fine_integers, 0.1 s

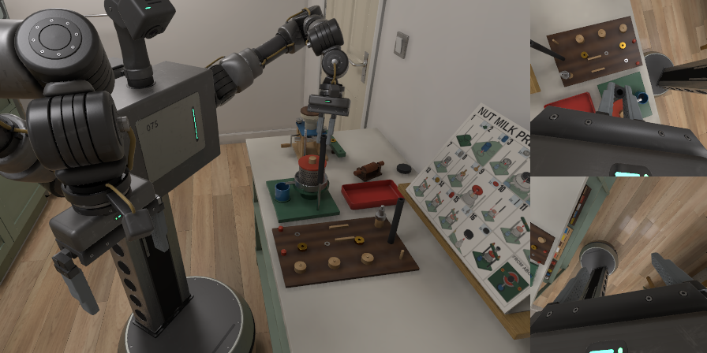R 422 -387 398, 0 0 -100, 0 -100 0, 110. L 421 287 276, 9 -41 -91, -98 -20 0, 16. Base. Camera 752 -565 768, -44 70 -56, 86 52 -2
42241,-38705,39838,31410,-11,2,11000,42140,28732,27632,21912,-17864,4860,1595,0,0,0

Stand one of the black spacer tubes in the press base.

42221,-38755,39822,31413,-12,4,11000,42151,28735,23718,21927,-17858,4881,0,0,0,-6
